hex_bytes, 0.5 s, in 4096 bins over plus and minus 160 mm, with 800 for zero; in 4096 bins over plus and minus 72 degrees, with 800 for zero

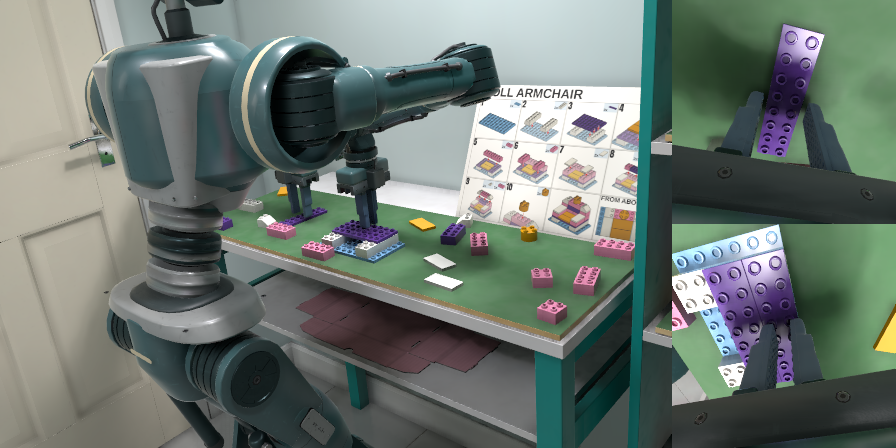R 9 470 1273, 1 100 0, 70 0 71, 13. L -144 494 1462, 0 100 1, 65 1 -76, 38. Base. Camera 531, -4 35 94, 99 12 0

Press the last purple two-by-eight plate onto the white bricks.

800800800800800800E0A802806832800800800FFF800800800
